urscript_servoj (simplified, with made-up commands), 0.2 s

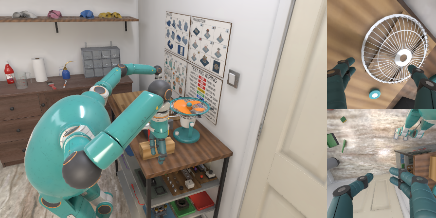R joints 142 103 -82 110 121 -115 -56, 361 -362 331, 1 0 -100, -17 99 0, 36, tips 0 -27 145, 12 26 147, -12 26 146. L joints 94 98 -88 57 -57 76 -67, 487 634 90, 15 -15 -98, 71 -67 21, 119, tips 0 69 146, 12 -67 147, -12 -68 147. Torso joints 414. Base. Camera 287 -989 821, 12 89 -44, 99 -12 3
right: servoj([2.4838, 1.8040, -1.4244, 1.9258, 2.1194, -2.0020, -0.9838])
right: rq_move(183)
right: set_thumb([0.000, -0.027, 0.145])
right: set_index([0.012, 0.026, 0.147])
right: set_middle([-0.012, 0.026, 0.146])
left: servoj([1.6419, 1.7112, -1.5427, 0.9928, -0.9932, 1.3280, -1.1767])
left: rq_move(14)
left: set_thumb([0.000, 0.069, 0.146])
left: set_index([0.012, -0.067, 0.147])
left: set_middle([-0.012, -0.068, 0.147])
set_torso([0.414])
set_base([0.000, 0.000, 0.0000])

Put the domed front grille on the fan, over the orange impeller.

right: set_index([0.012, 0.025, 0.146])
left: servoj([1.6393, 1.7105, -1.5428, 0.9931, -0.9923, 1.3225, -1.1796])
left: rq_move(13)
left: set_thumb([0.000, 0.070, 0.146])
left: set_middle([-0.012, -0.067, 0.146])
set_base([0.000, 0.000, -0.0001])
